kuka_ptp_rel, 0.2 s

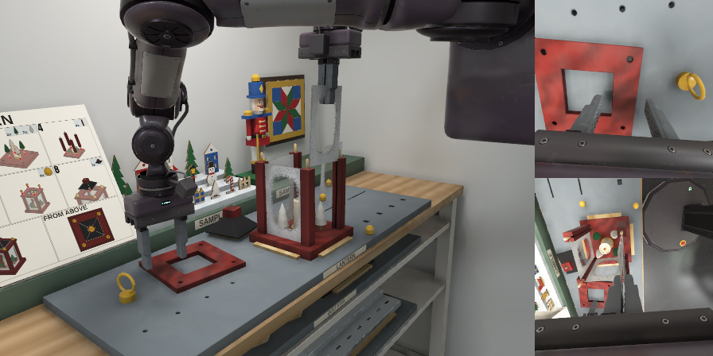R joints 135 19 -110 113 -63 36 97, 392 -7 319, 0 8 -100, -100 0 0, 2. L joints 93 41 -119 78 -64 7 119, 543 289 56, 0 0 -100, 15 99 0, 58. Torso joints 719. Base. Camera -82 719 391, 64 -73 -26, -76 -65 -3

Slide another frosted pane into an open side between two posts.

R: PTP_REL {A1 -0.68, A2 -0.33, A3 -0.12, A4 0.06, A5 0.31, A6 -0.79, A7 0.33}
R: GRIP(0.2)
